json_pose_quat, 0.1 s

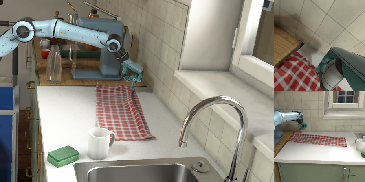R 430 861 50, 0 0 -100, 4 100 0, 0, tips 25 52 96, 20 57 148, 7 52 88, -12 48 79, -26 46 71. Camera 2249 284 711, -89 30 -34, 28 95 11
{"arm": {"position": [0.430, 0.861, 0.050], "rotation": [0.002, 0.019, 1.000, 0.001], "gripper": 0.000, "thumb": [0.025, 0.052, 0.096], "index": [0.020, 0.057, 0.148], "middle": [0.007, 0.052, 0.088], "ring": [-0.012, 0.048, 0.079], "little": [-0.026, 0.046, 0.071]}}

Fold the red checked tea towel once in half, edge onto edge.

{"arm": {"position": [0.416, 0.854, 0.034], "rotation": [0.001, 0.018, 1.000, 0.000], "thumb": [0.025, 0.053, 0.096], "index": [0.020, 0.058, 0.149]}}
